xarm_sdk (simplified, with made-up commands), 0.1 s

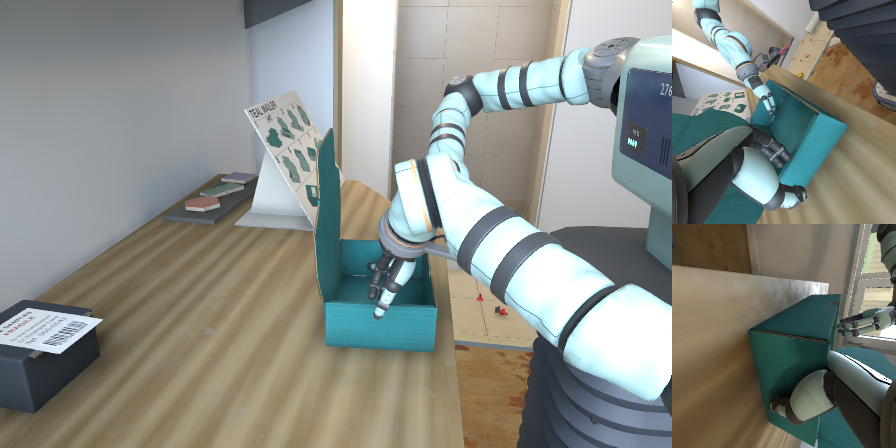R 468 -75 23, 68 -10 -72, 4 99 -10, 4, tips 11 31 104, 17 47 103, 4 47 103. L 454 170 86, 31 7 -95, -5 100 6, 34, tips 12 -16 104, 17 -63 105, 3 -63 105. Base. Camera 446 764 416, 11 -93 -35, -99 -12 0
right.set_servo_cartesian([468.2, -74.5, 23.3, -171.8, 43.2, -176.7])
right.set_gripper_position(39)
right.move_thumb(11.4, 30.8, 103.5)
right.move_index(17.3, 47.0, 103.5)
right.move_middle(3.7, 47.2, 103.4)
left.set_servo_cartesian([454.4, 170.2, 85.6, 176.2, 18.4, -178.6])
left.set_gripper_position(362)
left.move_thumb(12.1, -15.8, 104.4)
left.move_index(17.4, -62.6, 104.9)
left.move_middle(3.3, -62.8, 104.8)
base.move(0.0, 0.0, 0.0)

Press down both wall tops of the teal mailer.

right.set_servo_cartesian([469.8, -73.6, 22.1, -171.7, 44.3, -176.5])
right.set_gripper_position(1)
right.move_thumb(12.4, 37.8, 101.5)
right.move_index(17.3, 43.9, 102.5)
right.move_middle(3.7, 45.2, 103.4)
left.set_servo_cartesian([454.9, 170.4, 72.2, 174.7, 17.9, -179.3])
left.set_gripper_position(465)
left.move_thumb(12.2, -15.8, 104.4)
left.move_index(22.6, -82.2, 105.0)
left.move_middle(4.1, -63.0, 104.7)
base.move(-0.1, 0.1, 0.0)
